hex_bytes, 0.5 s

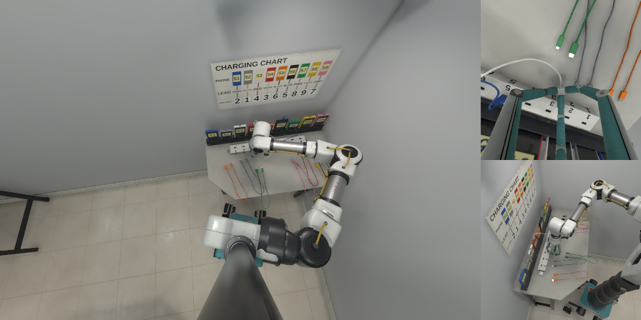R 76 1027 438, -7 100 3, -100 -7 -6, 13, tips 0 -13 198, 13 7 199, -9 5 198. Base. Camera 1080, 0 93 36, 100 0 0

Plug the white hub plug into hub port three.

7F77E78788A982BBFAFFF8007EE8068008008007EC80280B800800800
